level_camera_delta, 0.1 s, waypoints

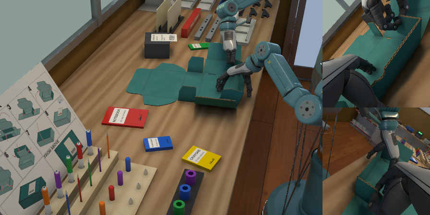R 298 825 1574, 17 99 -4, -19 0 -98, 0, tips 18 37 106, 19 51 107, 6 43 70. L 290 862 1427, 1 100 -1, 89 -1 -45, 96, tips 16 7 123, 21 -106 124, 4 -109 125. Base. Camera 879, 0 55 84, 100 -1 0

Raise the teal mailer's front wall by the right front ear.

R496505502500500500501t502515492i503487490m500500497 L501512498497500495499t500499500i500500500m500496501 B500500500
